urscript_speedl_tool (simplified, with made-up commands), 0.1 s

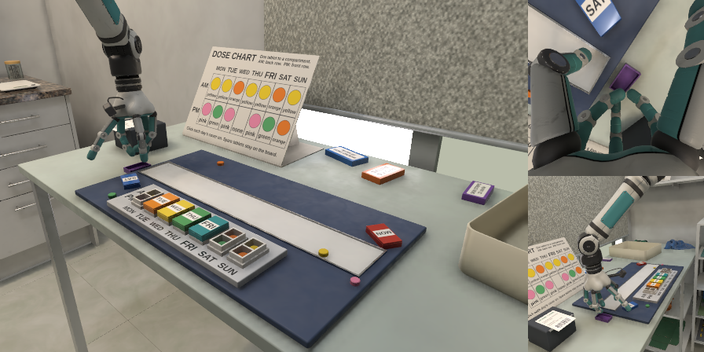R -314 330 926, 6 99 -11, -43 13 90, 63, tips 0 -65 147, 112 -37 130, 16 22 147, -16 21 146, 6 2 133. Base. Camera 383, 0 40 92, 100 1 0

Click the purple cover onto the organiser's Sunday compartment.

speedl(in_tool([-0.008, 0.013, -0.003, -0.17, 0.14, 1.42]), a=5)
rq_move(153)
set_thumb([0.000, 0.000, 0.000])
set_index([0.000, 0.000, 0.000])
set_middle([0.000, 0.000, 0.000])
set_ring([0.000, 0.000, 0.000])
set_little([0.000, 0.000, 0.000])
set_base([0.000, 0.000, 0.00])
